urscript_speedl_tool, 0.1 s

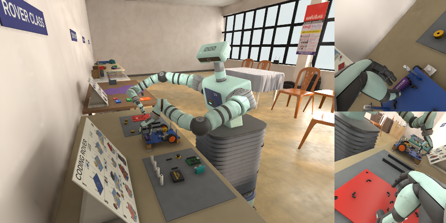R -201 524 1353, 29 95 11, 35 0 -94, 39, tips 13 4 97, 13 74 97, 5 37 63. L -132 497 932, 0 100 2, 94 -1 34, 18, tips 13 -23 105, 20 -54 106, 5 -54 106. Base. Camera 560, 0 35 94, 100 1 0

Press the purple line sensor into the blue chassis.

speedl(in_tool([0.000, 0.000, 0.000, 0.00, 0.00, 0.00]), a=5) # right
rq_move(134) # right
set_thumb([0.000, 0.000, 0.000]) # right
set_index([0.000, 0.000, 0.000]) # right
set_middle([0.000, 0.000, 0.000]) # right
speedl(in_tool([0.000, 0.000, 0.000, 0.00, 0.00, 0.00]), a=5) # left
rq_move(236) # left
set_thumb([0.000, -0.010, 0.000]) # left
set_index([0.000, 0.000, 0.000]) # left
set_middle([0.000, 0.000, 0.000]) # left
set_base([0.000, 0.000, 0.00])
